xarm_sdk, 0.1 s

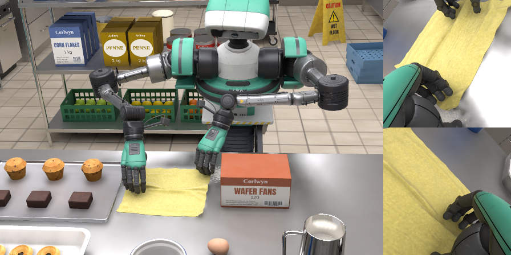R 518 -303 15, -2 -1 -100, 99 15 -2, 56, tips 16 13 125, 21 81 125, 4 87 125, -13 80 122, -28 81 109. L 424 -100 20, -3 1 -100, -84 55 3, 38, tips 15 -20 124, 21 -73 125, 4 -73 125, -12 -74 122, -27 -76 109. Camera 1702 -12 872, -87 -9 -48, -8 100 -4
right.set_servo_cartesian([517.7, -303.0, 15.3, -178.6, 0.3, 98.7])
right.set_gripper_position(494)
right.move_thumb(15.7, 13.0, 124.8)
right.move_index(21.0, 80.9, 125.1)
right.move_middle(4.0, 86.7, 124.5)
right.move_ring(-12.9, 80.0, 121.9)
right.move_little(-27.7, 81.4, 109.2)
left.set_servo_cartesian([423.5, -99.5, 20.0, 178.5, -0.6, -123.2])
left.set_gripper_position(341)
left.move_thumb(15.3, -19.8, 124.4)
left.move_index(21.2, -73.4, 125.5)
left.move_middle(3.8, -73.2, 125.1)
left.move_ring(-12.4, -73.7, 121.9)
left.move_little(-27.4, -75.8, 109.2)

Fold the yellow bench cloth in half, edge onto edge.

right.set_servo_cartesian([517.0, -303.1, 13.0, -178.1, 0.2, 98.7])
right.set_gripper_position(482)
right.move_thumb(15.6, 12.9, 124.7)
right.move_index(20.6, 79.2, 125.1)
right.move_middle(4.0, 84.9, 125.6)
right.move_ring(-12.8, 76.8, 122.0)
right.move_little(-27.7, 78.6, 109.1)
left.set_servo_cartesian([423.7, -99.7, 19.9, 178.5, -0.6, -123.2])
left.set_gripper_position(338)
left.move_thumb(15.5, -19.5, 124.6)
left.move_index(21.2, -73.2, 125.4)
left.move_ring(-12.4, -73.7, 121.8)
left.move_little(-27.8, -75.7, 108.8)
